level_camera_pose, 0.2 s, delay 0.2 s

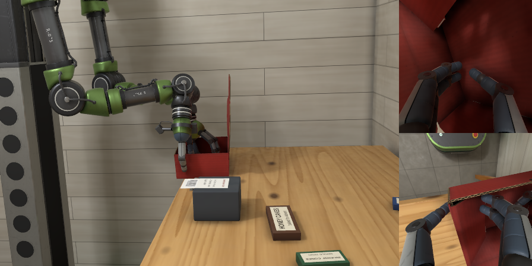R -60 358 1351, 3 97 22, 10 -22 97, 51, tips 0 -33 145, 12 37 147, -12 34 146. L 27 380 1490, 56 76 -34, -64 65 40, 13, tips 0 16 145, 12 -15 146, -12 -14 146. Base. Camera 1187, -1 19 98, 100 4 0
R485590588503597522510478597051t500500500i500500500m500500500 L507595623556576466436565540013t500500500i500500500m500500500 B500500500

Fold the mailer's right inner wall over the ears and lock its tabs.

R485592587501599511511489599029t500507500i500496499m500495500 L506598623555577466435564540041t500527504
